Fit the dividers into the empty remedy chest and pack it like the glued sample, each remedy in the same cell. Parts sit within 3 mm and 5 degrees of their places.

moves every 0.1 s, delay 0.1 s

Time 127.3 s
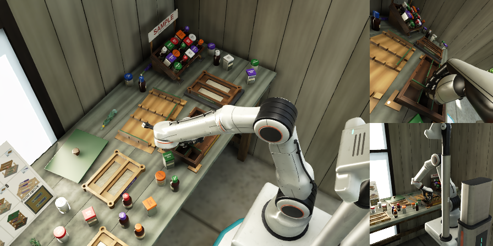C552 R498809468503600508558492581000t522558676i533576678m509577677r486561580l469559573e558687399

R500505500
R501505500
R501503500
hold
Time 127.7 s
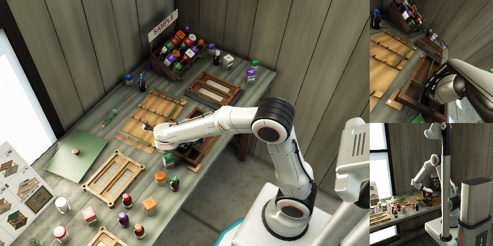C552 R498811468503600508558492581000t521558676i533576678m509577677r486561580l469559573e557688400

hold
R501500500
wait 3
R501499500
hold
Rt505529488
hold
Rt504521492i498488495m499489494
Rt501506498i499496499m500497499
Rt500499500i500501500m500501500
Rt500499500i499502500
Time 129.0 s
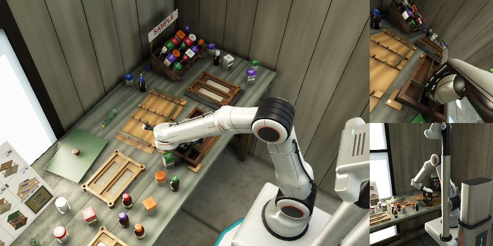C552 R498811468503600508558492581000t522557676i534577678m509578678r486561580l469559573e557688400

Rt500499500i500502500m500502500
Rt500498500i500502500m500502500
Rt500495500i500506500m500506500r500499502l500499502
Rt500494500i500505500l500497504
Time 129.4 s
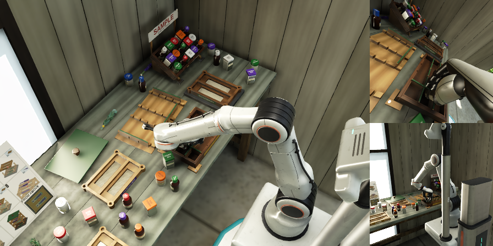C552 R498811468503600508558492581004t521555677i534579679m509580678r486561580l469559573e557688400

Rt500496500m500502500r500498509l500497508
Rr500498506l500499505
R501499500i500500499r500499504l501500503
R501494500r500500503l501500502
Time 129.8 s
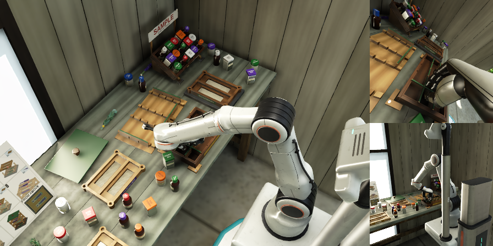C552 R498811468503600508558492581013t521550677i534584679m509584678r486558587l469556580e557688400

R500486500r500500503
R498473501r500500503l501500502
R493463502r500500503l501500502
R480463504500498500500r500500503l500500502
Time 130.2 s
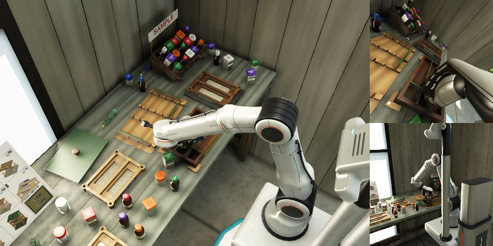C552 R498805469502600508558492581013t521549677i534584678m509584678r486558590l469556582e560687398

R467470507500497499500l500500502
R456483510499497499500r500499501l500499501
R450494511499497500500
R447499512500496500500
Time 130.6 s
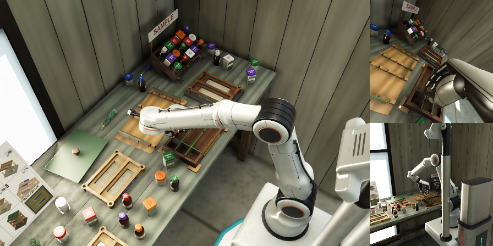C552 R484792471503600508556492583013t521549677i534584678m509584678r486558593l469556584e556689400

R446500512500496500500
R448501511500496500500
R449502511500496501500
R454509510499496501500
